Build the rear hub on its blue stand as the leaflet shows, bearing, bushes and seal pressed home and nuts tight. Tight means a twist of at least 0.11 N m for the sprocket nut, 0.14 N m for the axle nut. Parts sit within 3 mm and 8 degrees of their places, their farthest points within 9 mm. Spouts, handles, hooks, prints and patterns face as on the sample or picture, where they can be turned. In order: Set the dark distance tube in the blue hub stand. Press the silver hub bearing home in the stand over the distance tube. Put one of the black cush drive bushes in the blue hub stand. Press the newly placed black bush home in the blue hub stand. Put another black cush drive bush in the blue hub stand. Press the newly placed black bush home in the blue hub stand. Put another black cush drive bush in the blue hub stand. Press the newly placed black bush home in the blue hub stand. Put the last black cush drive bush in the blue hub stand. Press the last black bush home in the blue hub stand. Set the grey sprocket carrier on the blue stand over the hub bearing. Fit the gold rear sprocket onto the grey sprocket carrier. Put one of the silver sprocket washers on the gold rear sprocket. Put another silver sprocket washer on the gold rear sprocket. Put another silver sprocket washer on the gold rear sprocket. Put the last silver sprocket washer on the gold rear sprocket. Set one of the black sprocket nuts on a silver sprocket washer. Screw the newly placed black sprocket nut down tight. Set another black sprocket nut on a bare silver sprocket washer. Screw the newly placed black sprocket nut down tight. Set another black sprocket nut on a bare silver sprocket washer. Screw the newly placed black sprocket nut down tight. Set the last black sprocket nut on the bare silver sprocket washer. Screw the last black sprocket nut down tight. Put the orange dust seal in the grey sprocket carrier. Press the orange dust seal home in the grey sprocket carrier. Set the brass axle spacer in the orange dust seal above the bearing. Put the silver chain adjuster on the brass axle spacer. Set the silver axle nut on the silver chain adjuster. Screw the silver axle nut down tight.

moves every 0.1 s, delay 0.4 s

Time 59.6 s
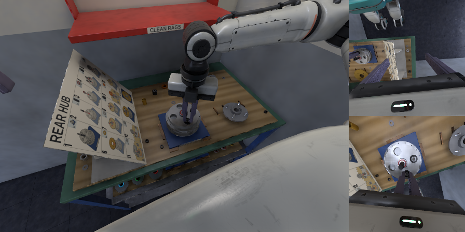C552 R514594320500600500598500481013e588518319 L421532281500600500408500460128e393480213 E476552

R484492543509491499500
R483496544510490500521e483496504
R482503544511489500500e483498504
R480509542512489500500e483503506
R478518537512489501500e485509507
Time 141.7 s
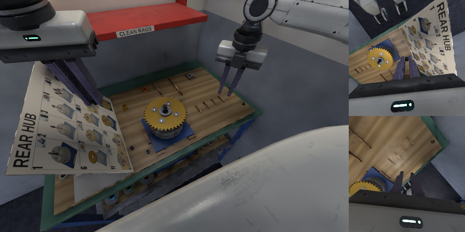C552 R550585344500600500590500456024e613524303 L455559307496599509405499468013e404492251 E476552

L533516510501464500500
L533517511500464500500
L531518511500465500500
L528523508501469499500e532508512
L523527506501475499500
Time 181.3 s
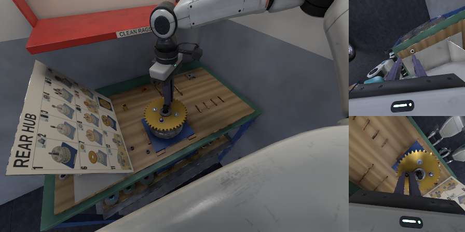C552 R496591338500600500440500420013e566503320 L394572267510599501485500599036e370525196 E476552

R500500500500552500500e500501501
R500500500500552500500
R500500500500552500500
R500500500500552500500e500501500
R500500500500552501500
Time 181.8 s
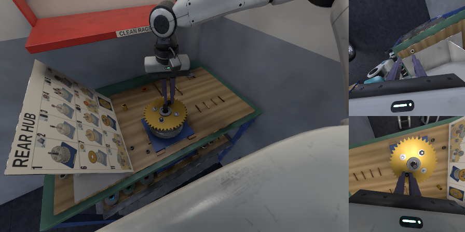C552 R496591338500600500400500508013e565501319 L394572267510599501485500599036e370525196 E476552

R500500500500551501500
R500500500500543500500
R500500500500533500513
R500500500500519500500
hold
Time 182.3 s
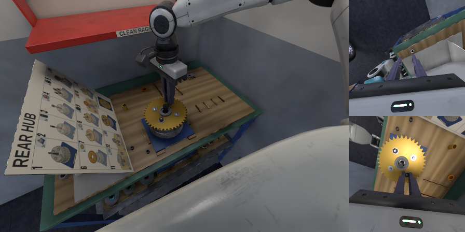C552 R496591338500600500444500583013e565500319 L394572267510599501485500599036e370525196 E476552

hold
R500500500500497500500
R500500500500482500500e500501501
R500500500500465500500
R500500501500454500500
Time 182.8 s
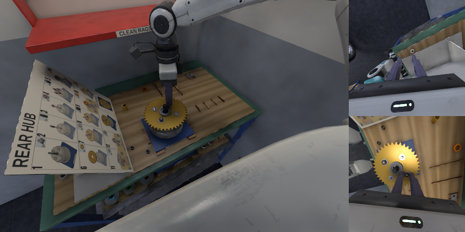C552 R496591338500600500492500600026e564498318 L394572267510599501485500599036e370525196 E476552

R500501500500448500500e504510504
R500500500500446500500
R500500500500446500500
R500500501500446500500e503509504
R500500500500446500500
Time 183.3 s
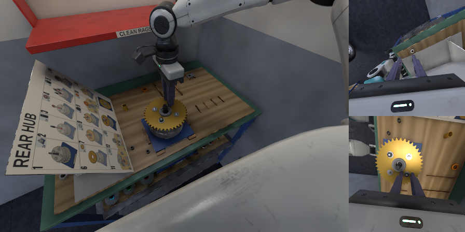C552 R496591339500600500439500580026e565502320 L394572267510599501485500599036e370525196 E476552

R500500500500446500500e502508503
R500500500500446500500
R500500500500446500500e501507502
R500500500500446500500
R500500500501446500500
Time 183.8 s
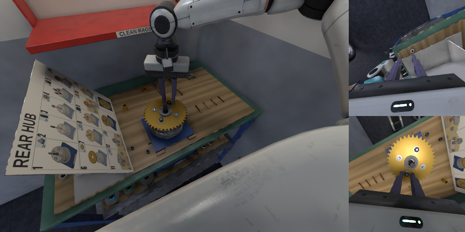C552 R496591339500600500401500488026e567507322 L394572267510599501485500599036e371525196 E476552

R500500500501446500500e501505502
R500500500500446500500
R500500500500446500500
R500500500500446500500e501505501
R500500500500445500500
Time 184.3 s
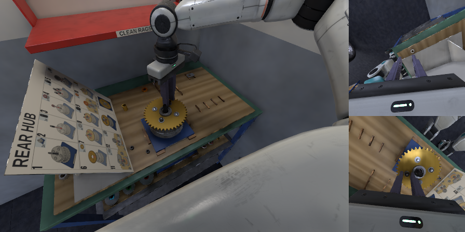C552 R496591339500600500460500408026e569511323 L394572267510599501485500599036e371525196 E476552

R500500500501445500500
R500500500501446500500e500504501
R500500500500446500500
R499499500500446500500
R500500500500446500500e500504501
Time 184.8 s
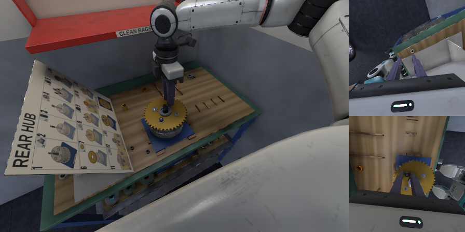C552 R496591339500600500560500420026e569516324 L394572267510599501485500599036e371525196 E476552

R500500500500447500500
R500500500500451500500
R500500500500459500500e501501500
R500500500500476500500
R500500500500492500500
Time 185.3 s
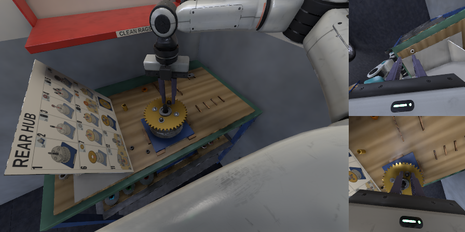C552 R496591339500600500599500511026e569518325 L394572267510599501485500599036e370525196 E476552

hold
R500500500500500500474
hold
hold
hold
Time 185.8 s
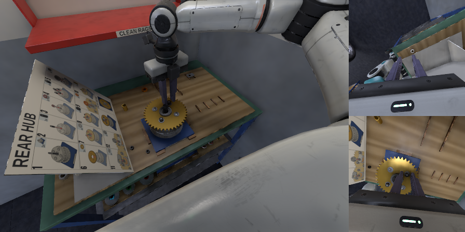C552 R496591339500600500582500557026e569518325 L394572267510599501485500599036e371525196 E476552

R500500500
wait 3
R500500500500518500500
R500500500500537500500
R500500500500547500500
R500500500500552500500e500494499
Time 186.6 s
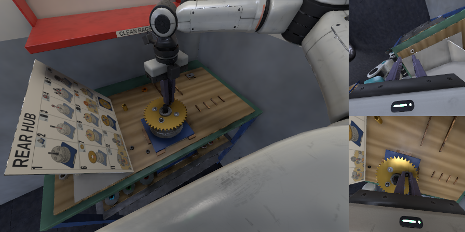C552 R496591339500600500582500557013e569518325 L394572267510599501485500599036e370525196 E476552

R500500500500554500500
R500500500500554500500e500492498
R500500500500554500500
R499500500500554500500
R499500500500554500500e498495499
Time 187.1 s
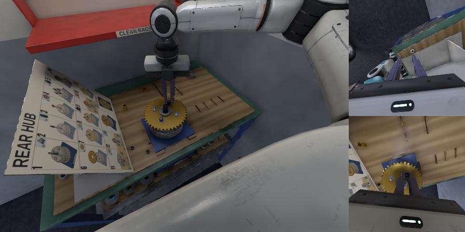C552 R496591339500600500599500483013e569517324 L394572267510599501485500599036e370525196 E476552

R499500500500554500500
R499500500500554500500e498492498
R499500500500554500500
R499500500500554500500
R499500501500554500500e498492498
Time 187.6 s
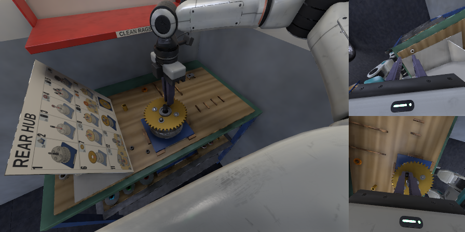C552 R496591339500600500535500406013e569514324 L394572267510599501485500599036e370525196 E476552

R499500501500554500500
R499500501500555500500e498492497
R499500501500555500500
R499500501500554500500e498491497
R500500501500554500500
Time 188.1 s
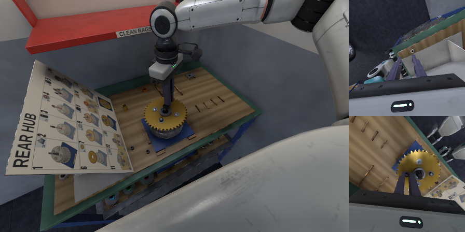C552 R496592338500600500437500422013e568510323 L394572267510599501485500599036e370525196 E476552

R500500501500554500500e497491497
R500500501500554500500
R500500501501554500500e496490496
R500500501500554500500
R500500501500553500500e495489495
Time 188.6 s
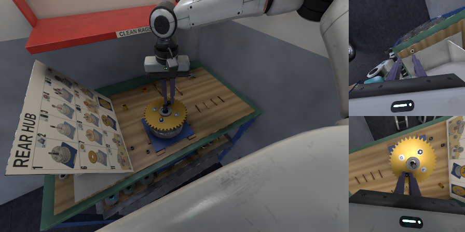C552 R496591338500600500401500515013e566505321 L394572267510599501485500599036e370525196 E476552

R500500501500549500500
R500500501500542500513
R500500501500525499500
hold
R500500499500501500500
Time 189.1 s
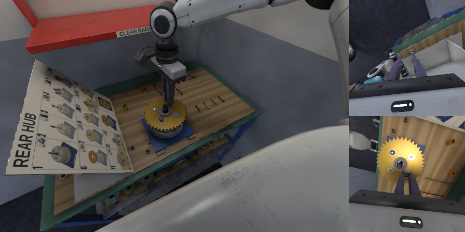C552 R496591338500600500453500588013e565501319 L394572267510599501485500599036e370525196 E476552

R500500499500497500500
R500500500500481500500
R500501500500465500500e503505503
R501501500500454500500
R500500500500448500500
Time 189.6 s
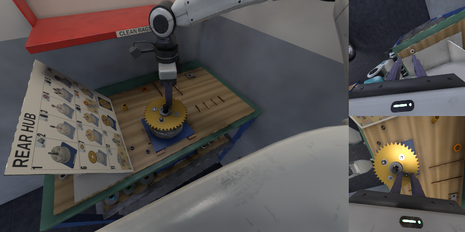C552 R496591339500600500492500600026e564499318 L394572267510599501485500599036e371525196 E476552

R500500500500446500500e504509503
R500500500500446500500
R500500500500446500500
R500500500500446500500e503508503
R500500500500446500500
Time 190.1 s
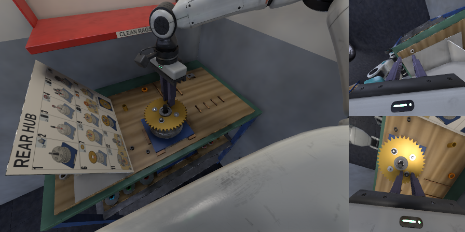C552 R496592339500600500424500565026e566504320 L394572267510599501485500599036e370525196 E476552

R500500500500446500500e503506502
R500500500500446500500
R500500500500446500500
R500500500500446500500e501507502
R500500500500446500500
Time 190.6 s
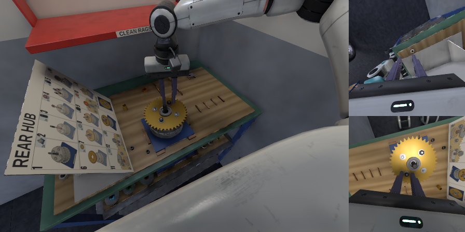C552 R496591339500600500406500467026e568508322 L394572267510599501485500599036e371525196 E476552

R500500500501446500500
R500501500501446500500e500506502
R500500500500446500500
R500500500500446500500e500504501
R500500500500446500500
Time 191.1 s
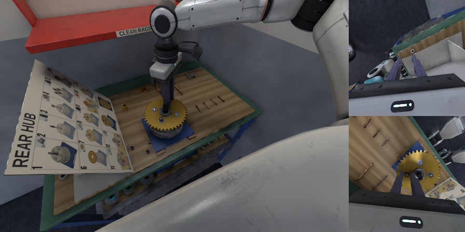C552 R496591339500600500470500404026e568512323 L394572267510599501485500599036e371525196 E476552

R500500500500446500500
R500500500500446500500e501504501
R500500500500446500500
R500500500500446500500
R500500500500446500500e501505501
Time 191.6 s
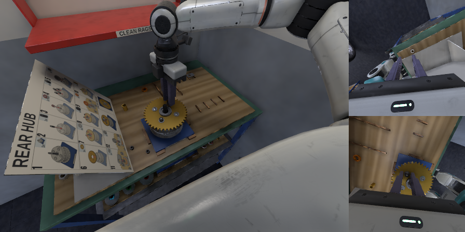C552 R496591339500600500575500434026e569516324 L394572267510599501485500599036e371525196 E476552

R500500500500451500500
R500500500500459500500
R500500500500476501500
R500500500500492501500
R500500500e500495499
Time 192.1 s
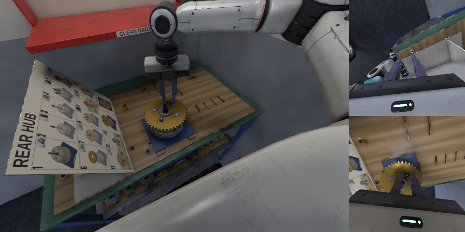C552 R496591339500600500598500521026e569518325 L394572267510599501485500599036e370525196 E476552

R500500500500500500474e500495499
Re499499500
hold
hold
hold
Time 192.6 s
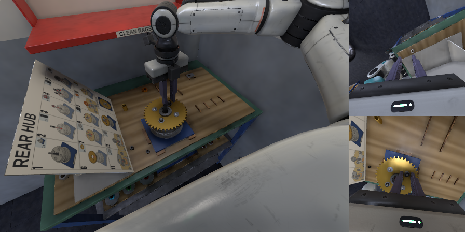C552 R496591339500600500582500557026e570519325 L394572267510599501485500599036e370525196 E476552

hold
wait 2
R500500500500518500500
R500500500500537500500
R500500500500547500500e499495499
R500500500500551500500
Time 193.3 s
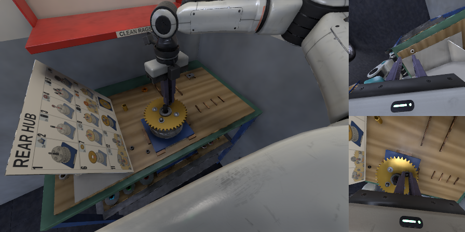C552 R496591339500600500582500557013e570519325 L394572267510599501485500599036e371525196 E476552

R500500500500553500500
R500500500500554500500e498494499
R500500500500555500500
R500500500500555500500e497494499
R500500500499554500500
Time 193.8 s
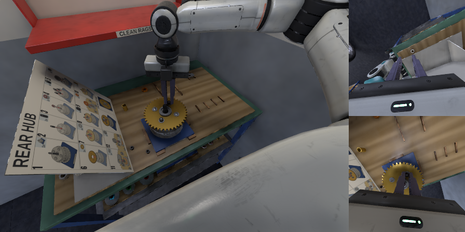C552 R496591339499600500596501473013e570518324 L394572267510599501485500599036e370525196 E476552

R499500500499554500500e498492498
R499500500500554500500
R499500500500554500500
R499500500500554500500e498493498
R499500500500554500500
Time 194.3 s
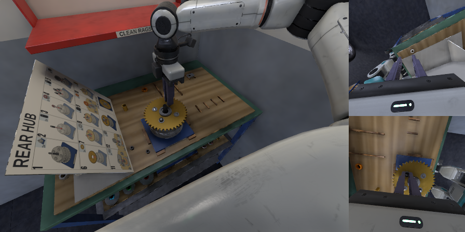C552 R496592339499600500535500406013e569515324 L394572267510599501485500599036e370525196 E476552

R499500501500554500500e498493498
R500500501500554500500
R500500501500554500500e498493498
R499500501500554500500
R499500501500555500500e497491497
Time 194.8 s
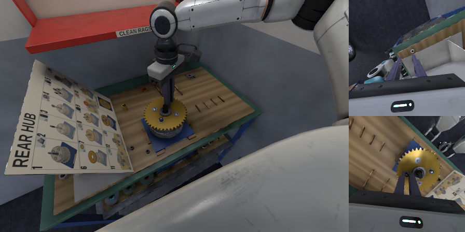C552 R496591338500600500437500422013e568511323 L394572267510599501485500599036e370525196 E476552

R500500501500555500500
R500500501500554500500e497490496
R500500501500554500500
R500500501500554500500e496489496
R500500501500553500500
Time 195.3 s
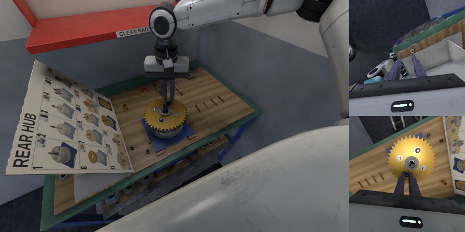C552 R496592338500600500403500526013e566506321 L394572267510599501485500599036e370525196 E476552

R500500501501549500500
R500500501501542500513e496491496
R500500501500524500500
R500500501500508500500
hold
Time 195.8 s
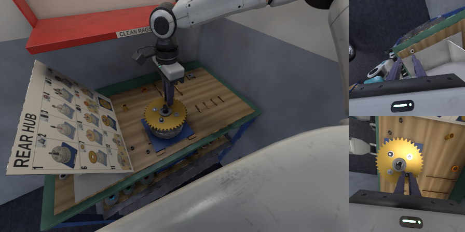C552 R496592338500600500470500595013e565501319 L394572267510599501485500599036e370525196 E476552

R500500499500497500500
R500500499500485500500
R500501500500472500500
R500501500500460500500e503506502
R500500500500451500500
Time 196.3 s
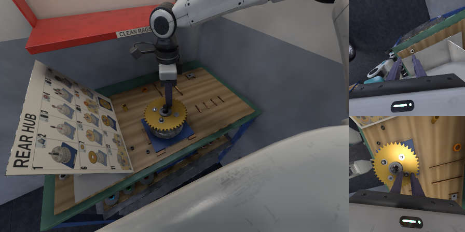C552 R496592339500600500490500600026e564499319 L394572267510599501485500599036e370525196 E476552

R500499500501448500500
R500500500500447500500e504509504
R500501500500447500500
R500500500500447500500
R500500499500447500500e502507502
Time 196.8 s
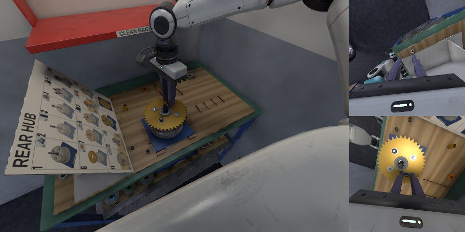C552 R496591339500600500423500564026e566504320 L394572267510599501485500599036e371525196 E476552

R500500500500447500500
R500500500500446500500
R501500500500446500500e501506502
R500500500500447500500
R500500500501447500500
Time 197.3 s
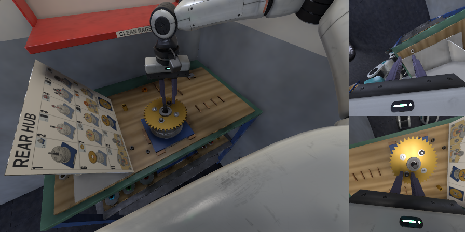C552 R496592339500600500405500467026e568509322 L394572267510599501485500599036e371525196 E476552

R500500500501447500500e501506502
R500500500500447500500
R500500500500447500500e501504501
R500501500500447500500
R500500500500446500500
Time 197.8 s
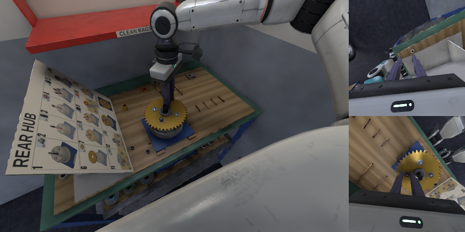C552 R496592338500600500479500402026e569513323 L394572267510599501485500599036e370525196 E476552

R500500500500448500500e500504501
R500500500501456500500
R499499500501466500500
R500500500500481500500
hold
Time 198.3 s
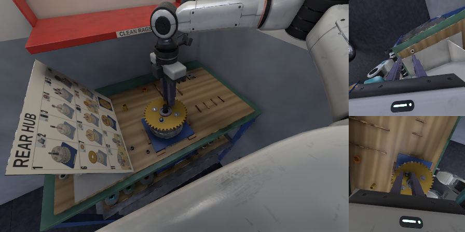C552 R496592338500600499565500424026e569516324 L394572267510599501485500599036e371525196 E476552

hold
R500500500500500500474
hold
hold
hold
